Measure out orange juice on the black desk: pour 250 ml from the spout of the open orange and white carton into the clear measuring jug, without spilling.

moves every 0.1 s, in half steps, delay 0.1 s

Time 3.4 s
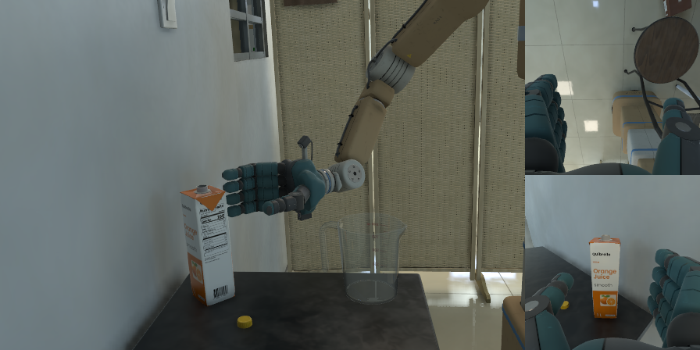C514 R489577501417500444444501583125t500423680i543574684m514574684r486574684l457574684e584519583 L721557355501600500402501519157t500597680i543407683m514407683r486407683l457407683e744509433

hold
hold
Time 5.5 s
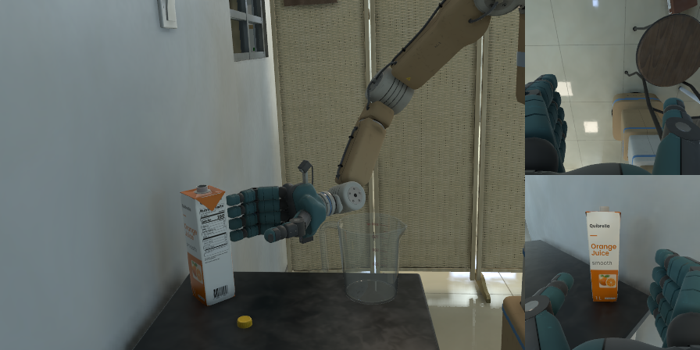C514 R489591501417500444444500583125t500423680i543574684m514574684r486574684l457574684e583533583 L721572355501600500402501518157t500597680i543407683m514407683r486407683l457407683e744524433

R495498490t500504500i500497500m500497500r500497500l500497500
R486498479t500505500i500496500m500496500r500496500l500496500
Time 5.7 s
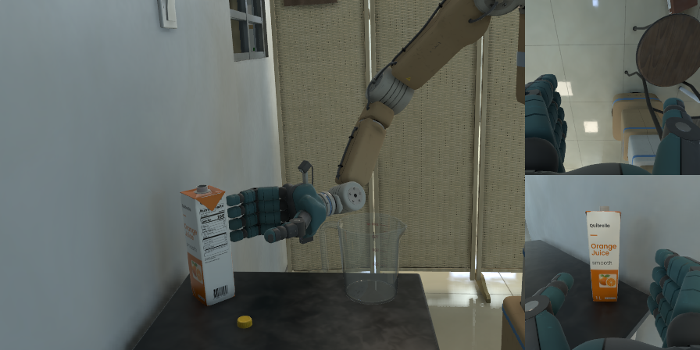C514 R489591500417500444444500583125t500423680i543574684m514574684r486574684l457574684e583533583 L721572355501600500402501518157t500597680i543407683m514407683r486407683l457407683e744524433

R465498463i500495500m500495500r500495500l500495500
R448498453t500505500i500495500m500495500r500495500l500495500
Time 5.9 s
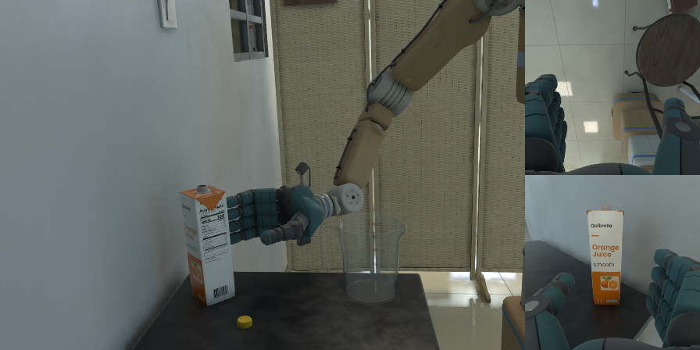C514 R485592497417500444444500583119t500426680i543571684m514571684r486571684l457571684e581535579 L721572355501600500402501518157t500597680i543407683m514407683r486407683l457407683e744524433

R440496451t500505500i500495500m500495500r500495500l500495500
R441498457t500505500i500495500m500495500r500495500l500495500
